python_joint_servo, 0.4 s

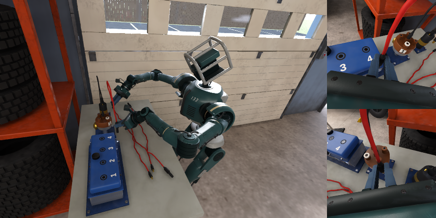R joints 71 67 -65 111 -107 49 12, 561 -247 206, 69 39 -61, 53 -85 6, 14. L joints 99 33 -99 110 -135 49 65, 558 7 210, 71 -44 -55, -54 -84 -2, 12. Torso joints 363. Base. Camera 603 813 839, -31 -78 -54, -95 31 8
right.servo_j([1.243, 1.174, -1.126, 1.929, -1.861, 0.854, 0.203])
right.gripper.move(0.014)
left.servo_j([1.723, 0.583, -1.726, 1.920, -2.352, 0.849, 1.130])
left.gripper.move(0.012)
torso.move(0.363)
base.move(0.000, 0.000, 0.000)

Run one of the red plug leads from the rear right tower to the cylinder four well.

right.servo_j([1.185, 1.140, -1.119, 1.948, -2.029, 0.750, 0.409])
right.gripper.move(0.000)
left.servo_j([1.692, 0.580, -1.719, 1.863, -2.380, 0.805, 1.121])
left.gripper.move(0.000)
